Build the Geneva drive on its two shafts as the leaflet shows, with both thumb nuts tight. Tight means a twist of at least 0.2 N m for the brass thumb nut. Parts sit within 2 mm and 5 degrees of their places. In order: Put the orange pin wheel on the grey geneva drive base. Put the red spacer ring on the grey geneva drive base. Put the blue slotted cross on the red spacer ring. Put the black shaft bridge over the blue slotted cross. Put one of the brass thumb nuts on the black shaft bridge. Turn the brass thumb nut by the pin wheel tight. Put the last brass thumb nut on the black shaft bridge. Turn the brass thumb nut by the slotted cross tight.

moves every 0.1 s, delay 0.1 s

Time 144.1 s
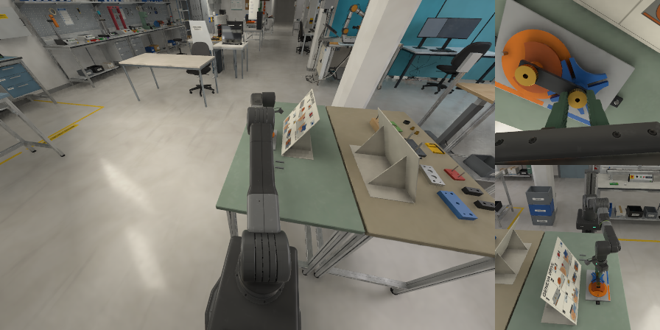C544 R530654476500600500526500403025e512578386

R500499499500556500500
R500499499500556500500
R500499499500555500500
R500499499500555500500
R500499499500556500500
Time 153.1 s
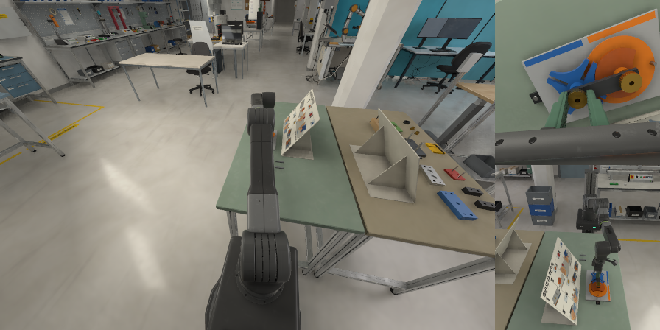C544 R530655476500600500553500585027e512578386

R500499498500534500500
R500499498500519500500
R500499498500508500500
hold
hold
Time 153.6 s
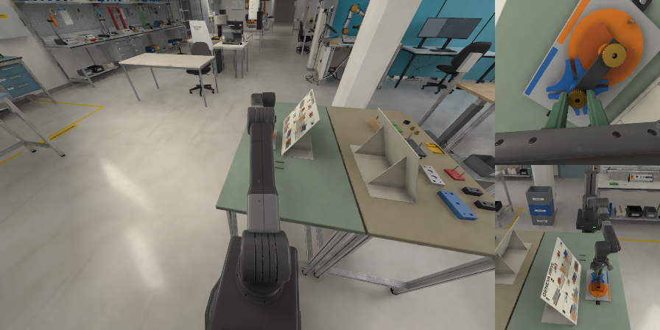C544 R530655476500600500587500549026e512578386

R500499499500501500513
hold
hold
hold
R500498498
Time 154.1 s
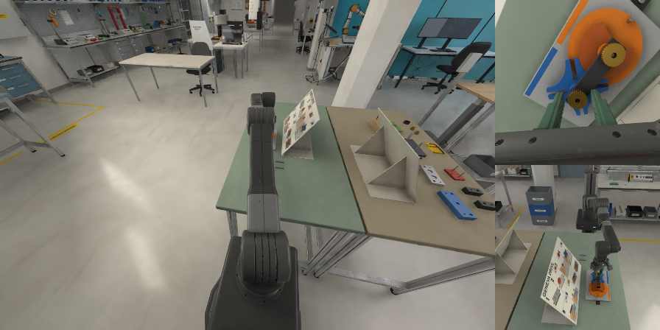C544 R530655476500600500588500548039e512578386

R500487498
R500475497
R498466487
R496464474
R493465461
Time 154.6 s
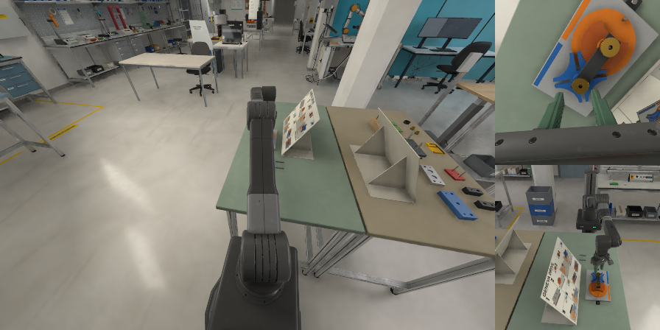C545 R529644472500600500588500548039e511572383

R491471454
R491474452
R492476454
R493480462
R495485472
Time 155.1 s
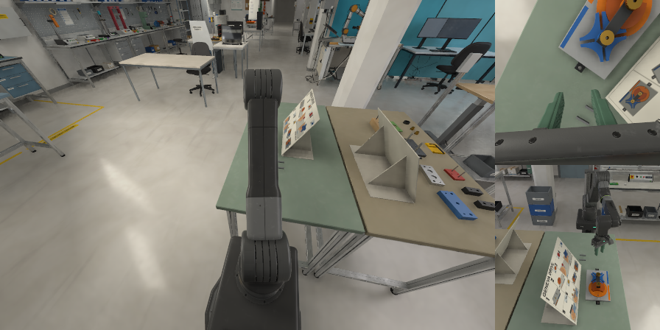C544 R525629449500600501588500548039e509542364

R498492486
R500497495
hold
R500499499
hold
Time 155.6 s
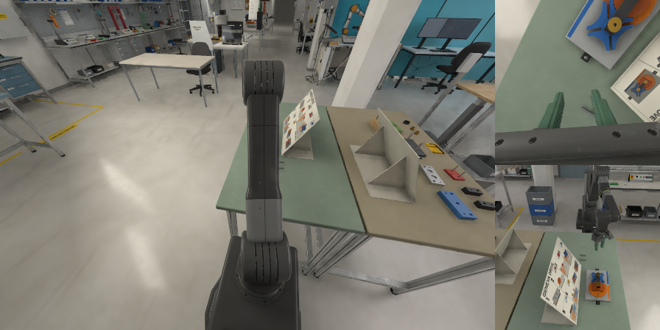C544 R524627444500600500588500548039e509536357

hold
hold
hold
hold
hold
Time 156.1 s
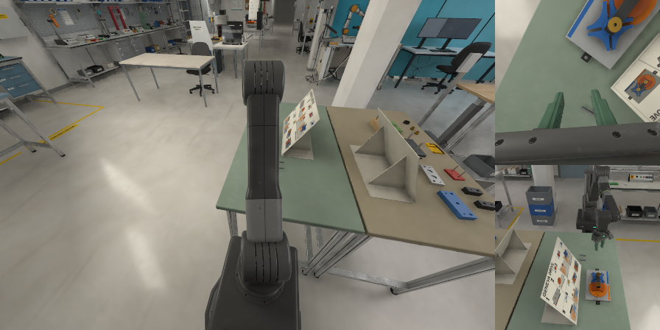C544 R524627444500600500588500548039e509536358

hold
hold
hold
hold
hold
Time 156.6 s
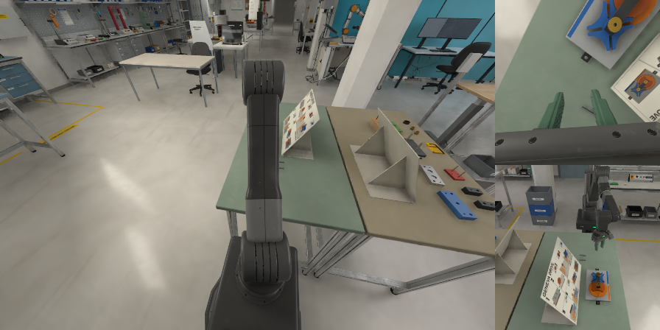C544 R524627444500600500588500548039e509536358

done
